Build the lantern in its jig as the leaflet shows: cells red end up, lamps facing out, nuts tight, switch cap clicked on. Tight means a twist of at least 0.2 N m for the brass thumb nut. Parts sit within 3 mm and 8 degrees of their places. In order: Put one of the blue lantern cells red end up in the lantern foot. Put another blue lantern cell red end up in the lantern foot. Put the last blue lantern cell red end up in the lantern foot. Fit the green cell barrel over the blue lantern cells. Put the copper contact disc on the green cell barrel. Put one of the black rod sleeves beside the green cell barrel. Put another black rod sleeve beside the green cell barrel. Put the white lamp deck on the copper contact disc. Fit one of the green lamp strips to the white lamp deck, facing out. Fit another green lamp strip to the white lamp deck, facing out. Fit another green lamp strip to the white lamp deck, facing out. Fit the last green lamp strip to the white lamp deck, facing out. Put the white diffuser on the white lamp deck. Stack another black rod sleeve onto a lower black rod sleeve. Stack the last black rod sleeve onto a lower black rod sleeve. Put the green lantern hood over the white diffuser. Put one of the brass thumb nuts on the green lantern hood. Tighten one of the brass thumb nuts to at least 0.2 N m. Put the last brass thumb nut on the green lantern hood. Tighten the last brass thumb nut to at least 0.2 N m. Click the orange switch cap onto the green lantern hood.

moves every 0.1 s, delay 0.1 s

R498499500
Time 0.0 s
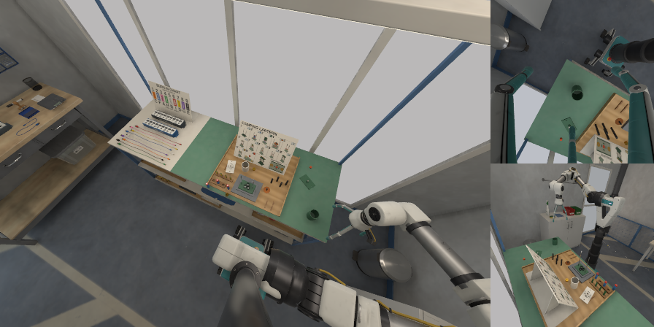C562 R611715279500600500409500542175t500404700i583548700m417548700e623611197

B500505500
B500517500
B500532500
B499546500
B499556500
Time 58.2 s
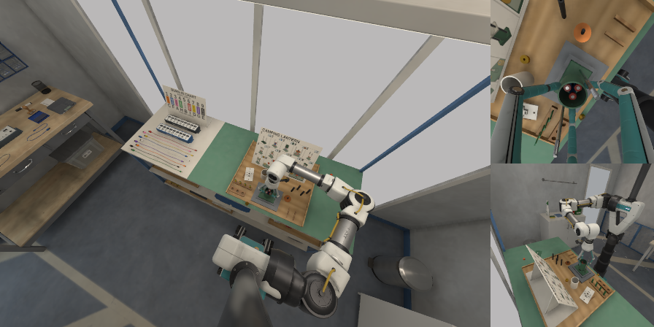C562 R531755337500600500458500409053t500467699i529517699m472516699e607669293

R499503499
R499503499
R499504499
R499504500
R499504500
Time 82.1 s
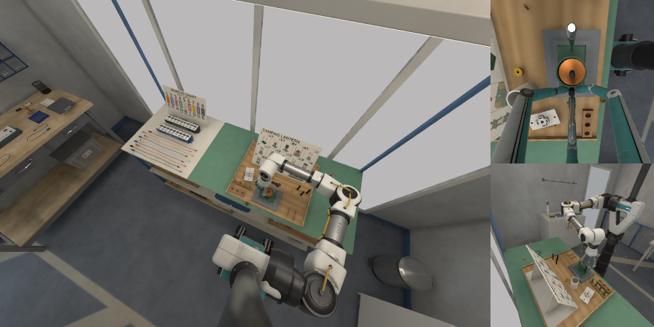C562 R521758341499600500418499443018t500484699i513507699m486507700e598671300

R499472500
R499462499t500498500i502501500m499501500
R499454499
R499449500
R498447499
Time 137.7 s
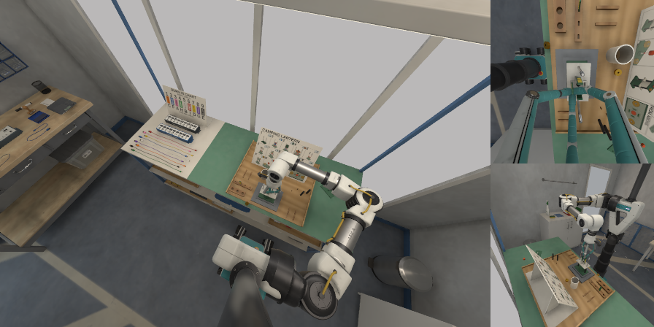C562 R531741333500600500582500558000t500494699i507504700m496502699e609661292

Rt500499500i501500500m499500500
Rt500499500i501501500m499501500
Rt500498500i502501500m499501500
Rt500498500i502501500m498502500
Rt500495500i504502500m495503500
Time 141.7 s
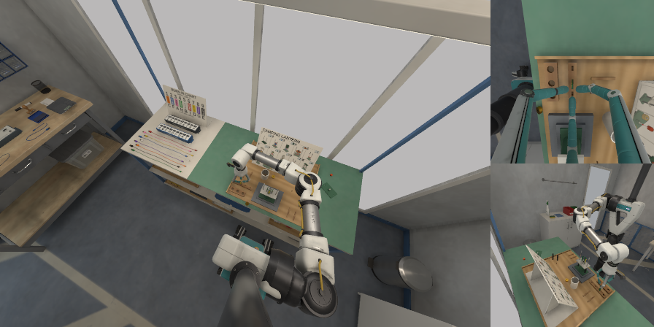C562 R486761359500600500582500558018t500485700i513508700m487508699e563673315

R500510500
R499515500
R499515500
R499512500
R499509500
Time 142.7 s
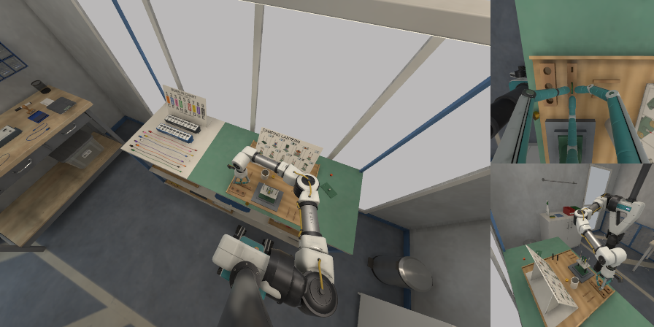C562 R486767359500600500582500558009t500489700i509505700m490506699e562676315

Rt500505500i495497500m504498500
Rt500505500i495497500m504498500
Rt500500499i499499499m504498500
Rt500499499m504497500
Rt500504499i495496498m501499499
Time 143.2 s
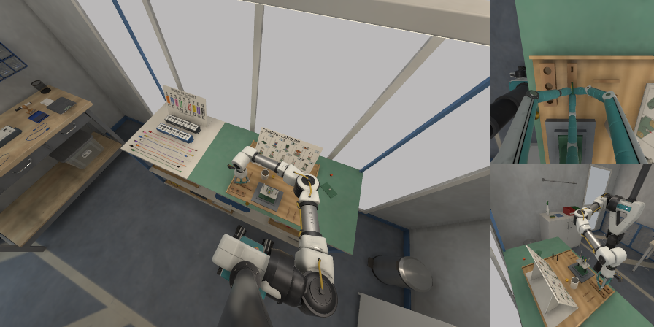C562 R486767359500600500582500558003t500491699i507504700m495503700e562676315

Rt500509498i489494497m505497498
Rt500511497i487493495m507496496
Ri488492495m508495496
R499498499i489491495m508495496
R499492499
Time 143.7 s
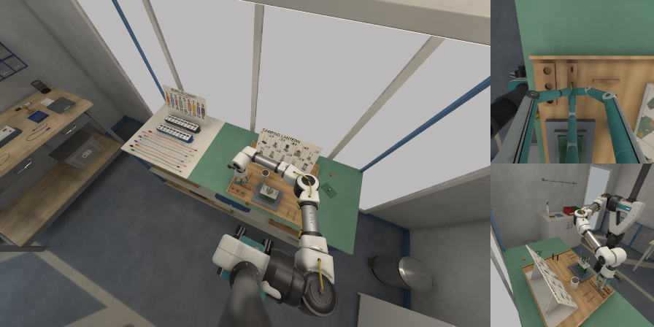C562 R486767359500600500582500558000t500494700i505505700m496502699e562676315

R499484500m508496497
R499472500
R500463499500502499500
R503460498500514499500
R507464496500529499500i490490495
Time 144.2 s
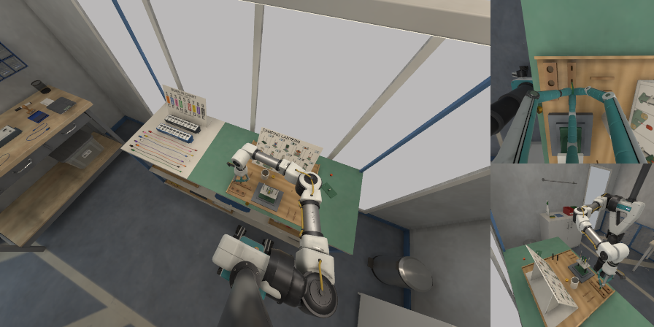C562 R487757359500600500584500555000t500494700i505505700m496503699e564670315

R512468495500540500500
R516472493500545500500
R519474493500546500500
R521476492500546500500
R522477492499546500500t500510496i488489494m509495496
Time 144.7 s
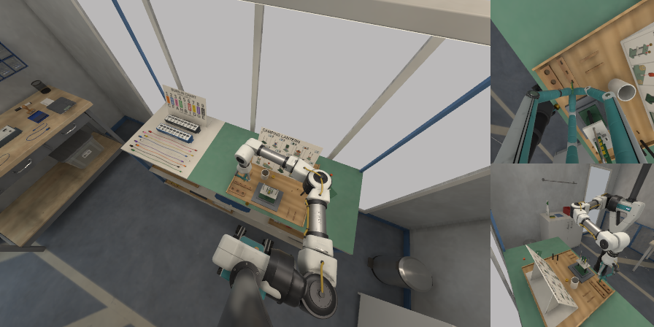C562 R494745357500600500600500496000t500494700i505504700m496503699e572665314

R523478491499546500500t500509497i490490495m507496497
R524479490499546499500i489489495m508496497
R525480490500546499500t500510496i488488494m510495496
R525481491500546499500t500512496i486488493m511494495
R525482491500546500500t500512495i485487492m511494495
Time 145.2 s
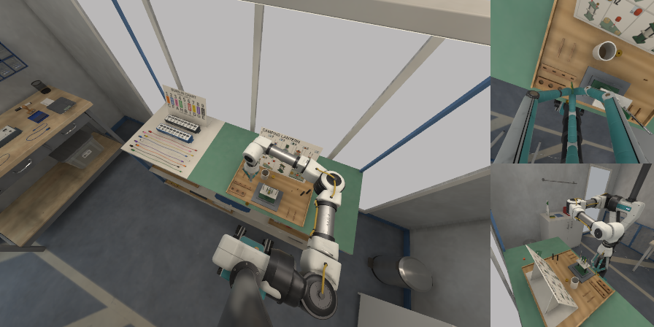C562 R504736353500600500576500435000t500494699i505504700m496502699e582661310

R526483490499546500500t500511496i487488493m510495496
R526484490499546500500t500512495i486487492m511494495
R527485489499546499500t500512496
R527487489500546499500
R528489489500546499500i486487493
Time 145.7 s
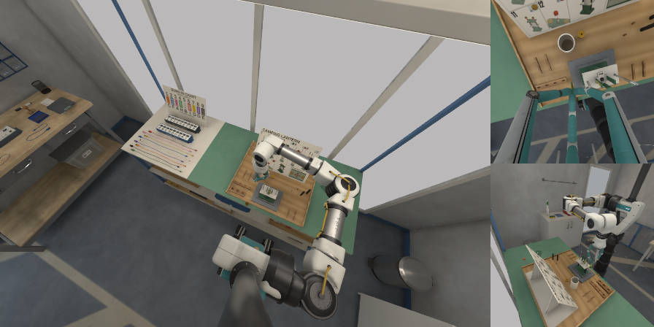C562 R516730349500600500520500402000t500494699i505504700m497502698e593659305

R529491489500546500500
R530494489499546500500
R529498489499546500500t500510496i488488494m509496496
R527506490499546499500t500509497i490489495m506497498
R523513491499545499500
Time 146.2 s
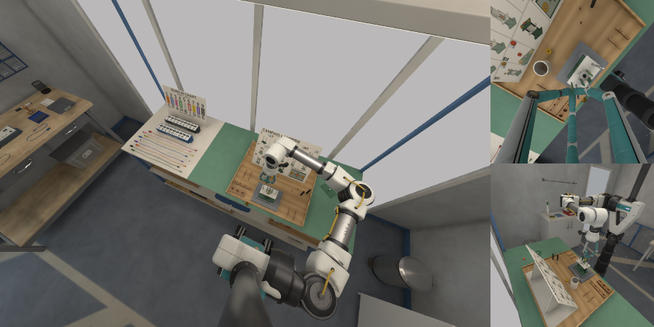C562 R528729345499600500455500411000t500494700i505504700m497502698e603658298

R516519494500541499500t500510496i489488494m508496497
R509521496500536500500t500509497i490489495m507497497
R503519498500525500500
R500514499500514500500
R499509499500506499500m506497497
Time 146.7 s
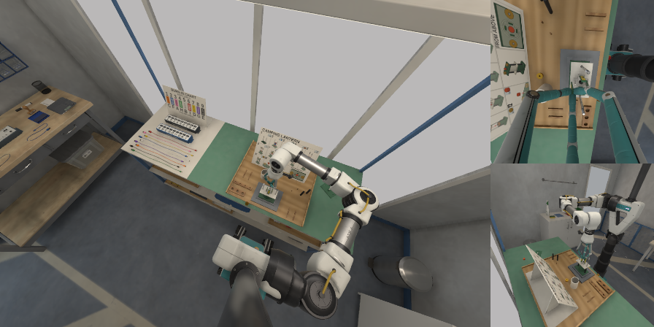C562 R533736343499600500419499441000t500493700i506504700m496503699e606663294

hold
hold
R498499499500500500500
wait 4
R498499500
hold
hold
R498499497499500500500
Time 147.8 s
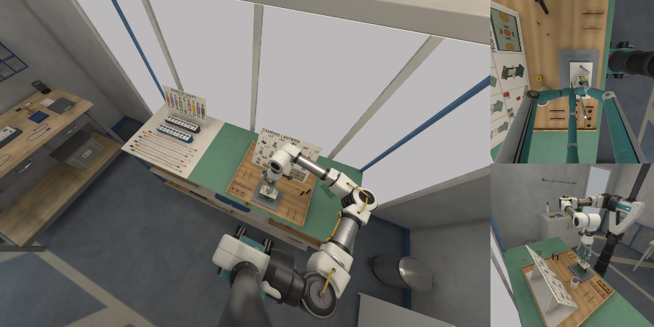C562 R532738343500600500418500442000t500493700i506504700m496503698e606664294

R497500495
R497500494498500499500t500510496i489489494m505497498
R497500494498500499500
R497500496
R498501498
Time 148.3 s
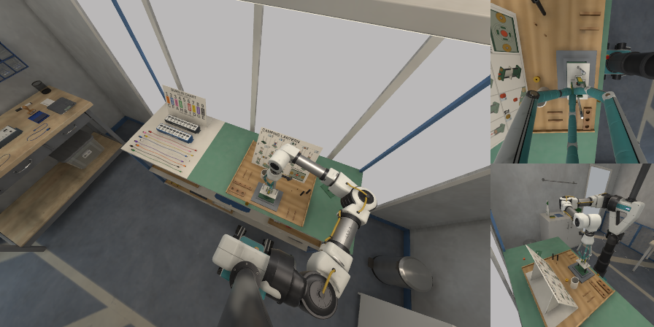C562 R532738341501600497418499442000t500494699i506504700m496503699e606664295

hold
R499501499
R498501500
R498502500
R498503500
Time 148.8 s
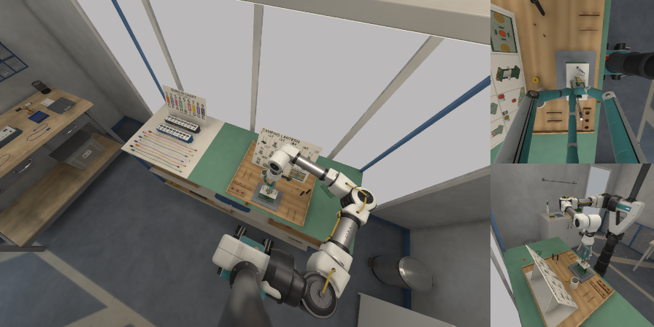C562 R532739341501600497418499442000t500494699i506504700m496503699e606664295

R499503499
R499503499
hold
hold
hold
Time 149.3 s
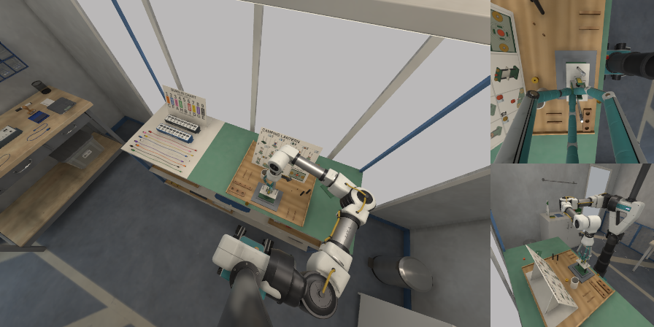C562 R532740341500600497418499442000t500494699i506504700m496503699e606665295

R498501501
R498503501
R497503501
R498502501t500507498i492491496m504498499
Rt500502500i497497499m501499500
Rt500499500i501500500m499500500
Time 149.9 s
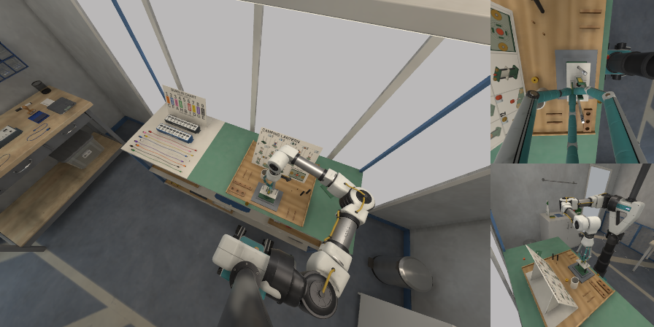C562 R532741342500600497418499442000t500493700i506504700m496503699e605666295

Ri501501500m499501500
Rt500498500i502501500m498501500
Rt500498500i502501500m498501500
Rt500494500i506503500m495503500
Rt500496499i504502499
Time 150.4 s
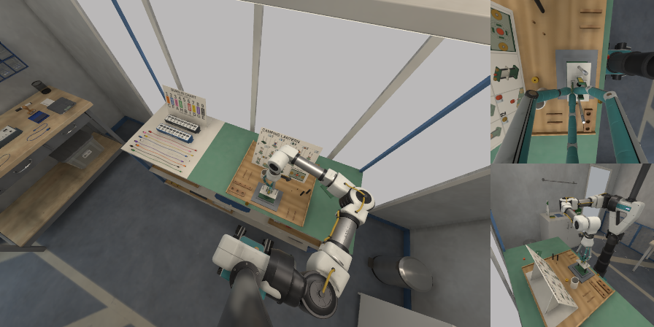C562 R532741342500600497418499442006t500490700i508506701m493504699e605666295

Rt500497500i503501499m496502500
Ri500499499
R498498499
R498492499
R498484500
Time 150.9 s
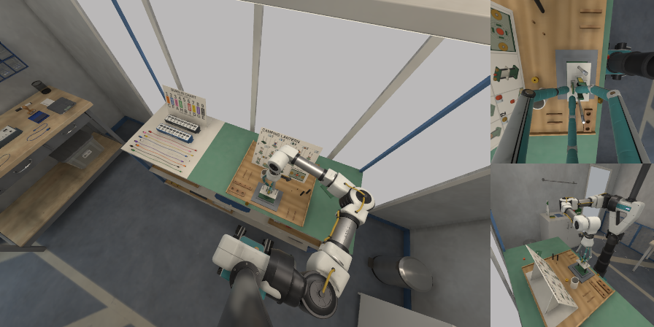C562 R532741342501600497418499442014t500486700i512507700m489506699e605666295

R498474506
R497469514t500498500i502501500m497502501
R495476531501499500500t500492500i507504500m492504501
R494490546t500487500i512507500m488507500
R492509555501499500500t500484500i515508500m486508500
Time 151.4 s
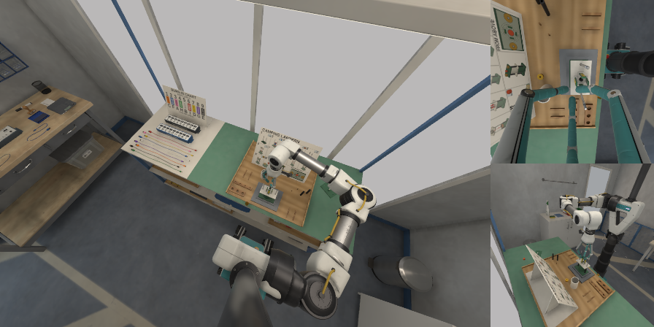C562 R531732348500600497419499442025t500481700i516509700m484509700e601661299

R493523557t500483500i515509500m485509500
R493536551502499500500t500487500i512507500m488507500
R494544544
R496547534503499500500
R497545525
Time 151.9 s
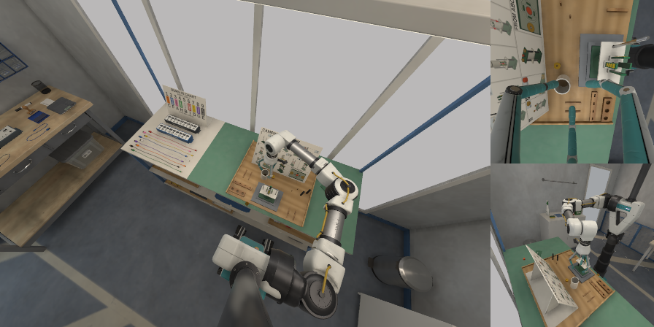C562 R529744369500600498419499441067t500460700i534520700m466520700e589667306

R498537515
R498529507
R498520502
R498514500
R499508499
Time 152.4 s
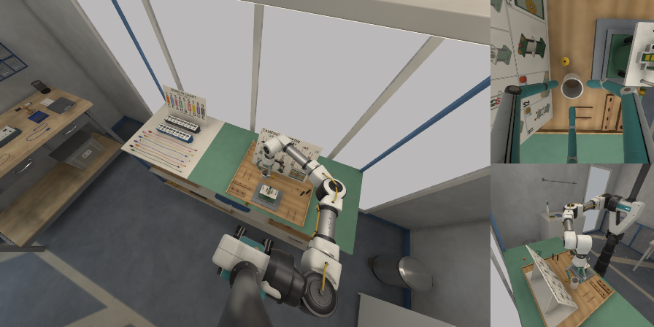C562 R529758375500600499419500441067t500460700i535520700m465520700e585673307

hold
hold
hold
R498505500
R498510500
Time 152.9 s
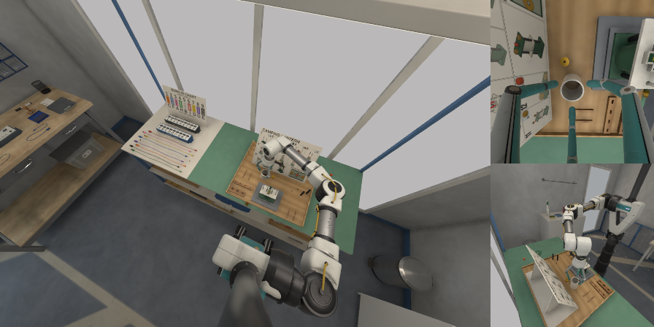C562 R529759375500600500419500441067t500460700i535520700m465520700e585674307

R498514499
R498514499
R498512499
R498510499
R499505500501500500500
